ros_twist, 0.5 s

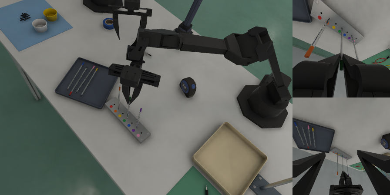R 311 -78 167, 40 36 -84, -68 74 0, 66. L 502 97 141, 44 23 -87, -44 90 2, 4. Camera 785 295 713, -48 -25 -84, -63 77 14

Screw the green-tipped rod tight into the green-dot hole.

right_twist: {linear: {x: 0.000, y: 0.000, z: 0.000}, angular: {x: 0.00, y: 0.00, z: 0.00}}
right_gripper: {position: 0.066}
left_twist: {linear: {x: 0.000, y: -0.005, z: 0.000}, angular: {x: -0.01, y: 0.04, z: -1.70}}
left_gripper: {position: 0.000}
